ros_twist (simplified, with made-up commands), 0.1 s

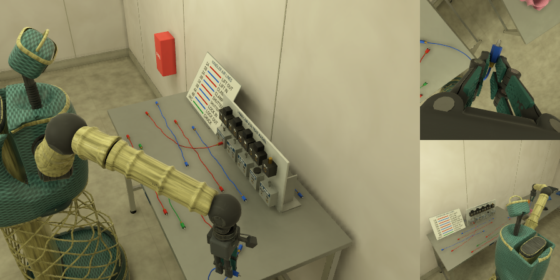R 487 -965 344, 3 -3 -100, -76 -65 0, 13. Base. Camera 178 -1624 1368, 29 73 -61, 93 -37 0

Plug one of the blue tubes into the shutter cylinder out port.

twist: {linear: {x: 0.052, y: 0.333, z: -0.023}, angular: {x: 0.10, y: 0.01, z: 0.43}}
gripper: {position: 0.000}
cmd_vel: {linear: {x: 0.000, y: 0.000}, angular: {z: 0.00}}
